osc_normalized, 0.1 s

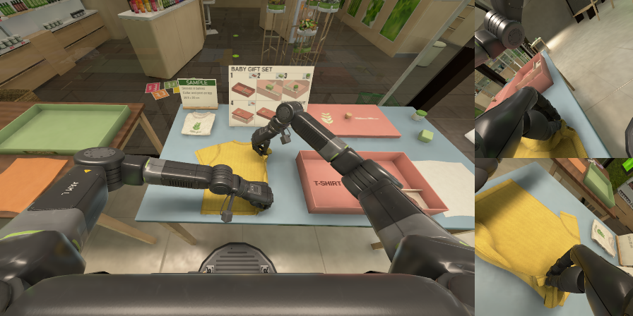R 517 -111 67, 0 -19 -98, 10 98 -19, 0, tips 17 41 126, 21 53 126, 7 52 127, -13 47 122, -28 49 109. L 285 -98 33, -1 -23 -97, 5 97 -23, 0, tips 14 -39 124, 19 -52 125, 3 -49 127, -13 -47 122, -28 -49 109. Base. Head 0 52. Camera 75 0 615, 60 0 -80, 0 -100 0

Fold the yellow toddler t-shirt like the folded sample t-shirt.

[0.007, 0.046, -0.008, -0.038, 0.006, 0.030, 1.00, 0.000, 0.000, 0.000, 0.000, 0.000, 0.000, 0.000, 0.000, 0.000, 0.000, 0.000, 0.000, 0.000, 0.000, 0.000, 0.005, 0.015, 0.002, -0.047, -0.008, -0.002, 1.00, 0.000, 0.000, 0.000, 0.000, 0.000, 0.000, 0.000, 0.000, 0.000, 0.000, 0.000, 0.000, 0.000, 0.000, 0.000, 0.000, 0.000, 0.000, 0.000, 0.000]
